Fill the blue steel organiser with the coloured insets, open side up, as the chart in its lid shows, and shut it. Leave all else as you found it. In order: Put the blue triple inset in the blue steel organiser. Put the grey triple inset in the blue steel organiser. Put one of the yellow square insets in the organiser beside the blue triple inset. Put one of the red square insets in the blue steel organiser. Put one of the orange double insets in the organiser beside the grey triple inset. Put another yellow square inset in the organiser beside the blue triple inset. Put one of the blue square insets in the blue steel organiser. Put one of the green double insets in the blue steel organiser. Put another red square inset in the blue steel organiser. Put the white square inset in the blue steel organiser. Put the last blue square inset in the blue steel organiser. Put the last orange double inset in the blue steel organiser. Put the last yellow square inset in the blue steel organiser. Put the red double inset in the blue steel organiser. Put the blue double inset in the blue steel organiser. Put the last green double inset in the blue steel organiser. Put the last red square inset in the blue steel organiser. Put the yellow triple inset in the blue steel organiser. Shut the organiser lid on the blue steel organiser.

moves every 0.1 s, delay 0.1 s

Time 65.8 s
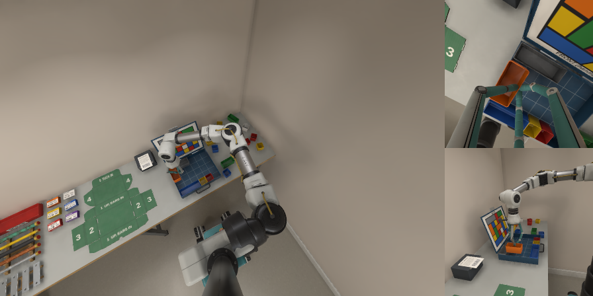C560 R422762352496600498586504551000t500492699i504503699m496503699e510664360 E475560

R500510499
R500511499
R500514499
R499516499
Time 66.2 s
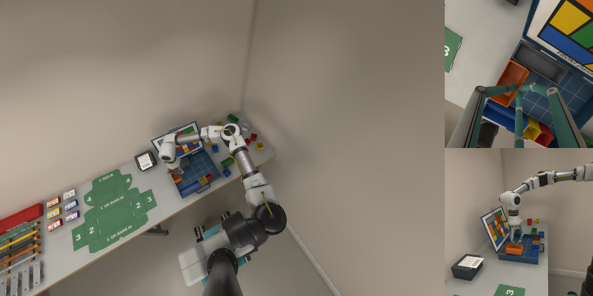C560 R422765352497600500586503551000t500492699i504503699m496503699e509666359 E475560

R499519499
R498520499
R497520499
R496517499
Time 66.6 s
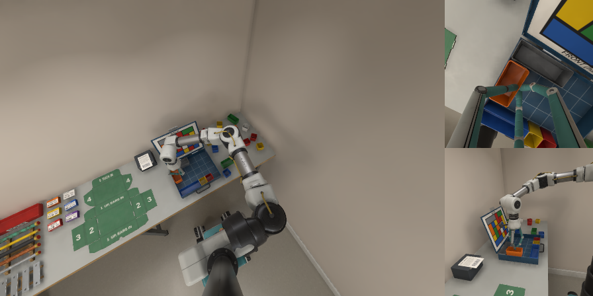C560 R422771352497600500586503551000t500492699i504503699m496503699e508669359 E475560

R496512500
R497508499
R499505499
hold
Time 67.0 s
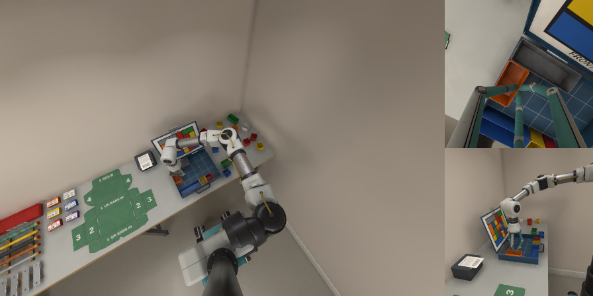C560 R421776352497600500586503551000t500492698i504503699m496503699e506672358 E475560

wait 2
Rt500511496i485491493m514491493
R499500499t500504499i495497498m505497498
Rt500499500i501500500m499500500
Rt500499500i501501500m499501500
Rt500498500i502501500m499501500
Rt500498500i502501500m498501500
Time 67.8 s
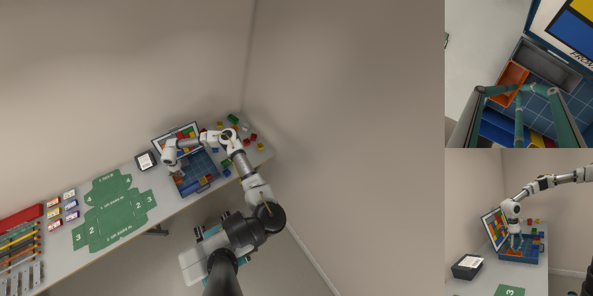C560 R421776353497600500586503551003t500490699i506505699m494504699e506672358 E475560

Rt500495500i506503500m494503500
Ri506503500m493503500
Ri505502500m495502500
hold
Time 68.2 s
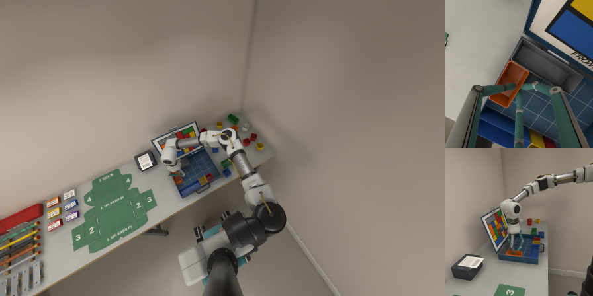C560 R421777353497600500586503551014t500486699i511507699m489507699e506672358 E475560

R500498499
R501494499
R501488500
R501475500
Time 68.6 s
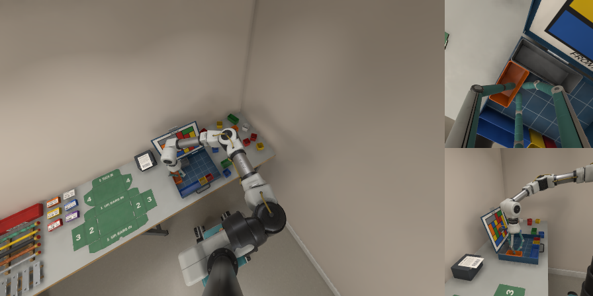C560 R421775353497600500586503551017t500485699i513508699m487508699e507672358 E475560

R503465500500502500500
R517466505500510500500
R533475512500521500500e536480511
R552486519500535500500e552483513
